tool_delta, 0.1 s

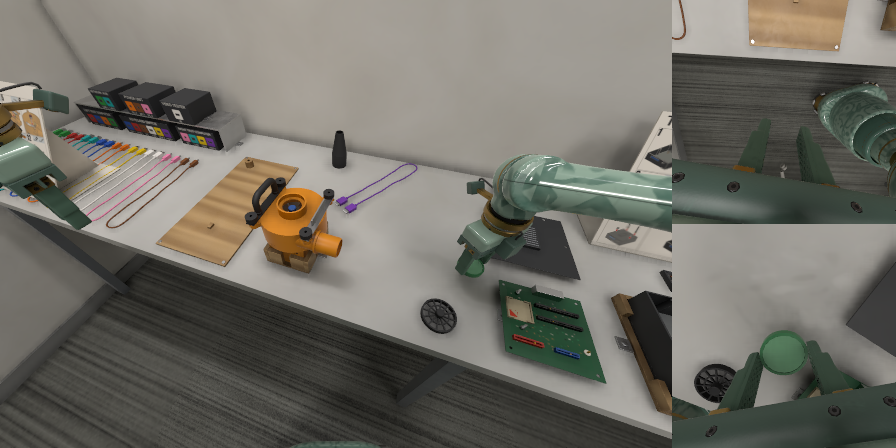R 283 437 288, 1 100 0, 90 -1 43, 51. L -397 269 261, 1 100 0, 88 -1 -48, 30. Base. Head 0 48. Camera 1292, 0 74 67, 100 0 0

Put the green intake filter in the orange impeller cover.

R526468472500499497497 L500499501
